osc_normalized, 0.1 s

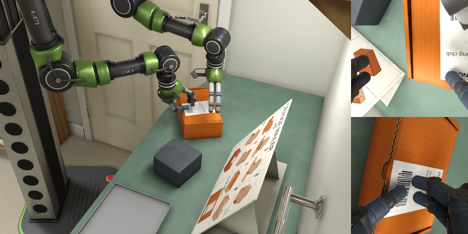R 514 -50 94, 56 34 -75, 64 40 66, 6, tips 0 -12 145, 12 11 147, -12 11 147. L 602 -100 120, -2 -54 -84, 5 84 -54, 95, tips 0 55 145, 12 -58 147, -12 -58 147. Base. Camera 437 -1145 908, 2 78 -62, 100 -1 2

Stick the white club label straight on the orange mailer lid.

[0.000, 0.000, 0.000, 0.000, 0.000, 0.000, 0.47, 0.000, 0.000, 0.000, 0.000, 0.000, 0.000, 0.000, 0.000, 0.000, -0.001, -0.012, 0.003, 0.020, -0.003, 0.002, -1.00, 0.000, 0.000, 0.000, 0.000, 0.000, 0.000, 0.000, 0.000, 0.000, 0.000, 0.000, 0.000]
